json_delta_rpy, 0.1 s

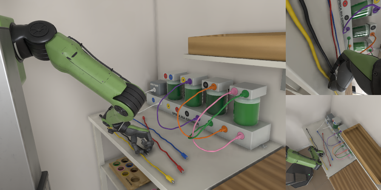R 89 -499 2, -66 -16 -73, 24 -97 0, 7, tips 16 27 106, 19 55 107, 7 43 74, -10 40 66. Base. Camera -715 -301 508, 93 -23 -28, -25 -97 -6

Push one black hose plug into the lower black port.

{"arm": {"position": {"x": -0.3, "y": 0.4, "z": 0.6}, "grip": 0.00, "thumb": {"thumb_x": 1.0, "thumb_y": 4.8, "thumb_z": -2.1}, "index": {"index_x": 2.0, "index_y": -4.1, "index_z": -2.6}}}
